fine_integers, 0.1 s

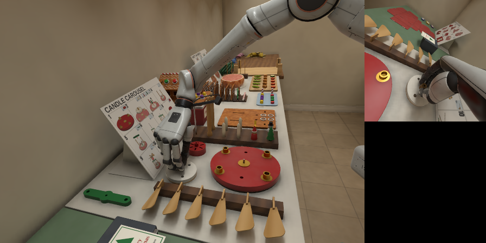R 664 -232 46, 2 3 -100, 55 84 4, 10, tips 21 49 176, 34 80 178, 9 81 177, -14 58 83, -30 58 75. Base. Camera 624 395 485, 3 -91 -41, -100 1 -10
66427,-23207,4561,8930,29971,581,972,2101,4934,17591,3378,7982,17813,890,8090,17743,-1373,5800,8330,-3045,5798,7531,0,0,0

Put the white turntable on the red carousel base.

65969,-23202,6415,9061,29937,584,0,2258,5615,17417,3282,7591,17673,887,7830,17647,-1428,5881,8062,-3020,5858,7341,-9,-19,0
